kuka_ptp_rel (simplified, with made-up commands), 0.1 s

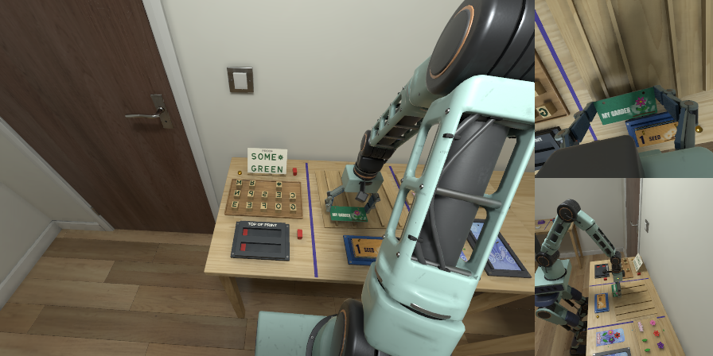R joints 17 33 4 116 -4 32 -12, 452 -102 45, 0 0 -100, 2 -100 0, 119. Torso joints 346. Base. Camera -1 141 681, 67 5 -74, 7 -100 0

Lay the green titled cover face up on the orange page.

PTP_REL {A1 2.21, A2 -1.51, A3 0.01, A4 2.72, A5 0.02, A6 -1.23, A7 -2.13}
GRIP(113.6)
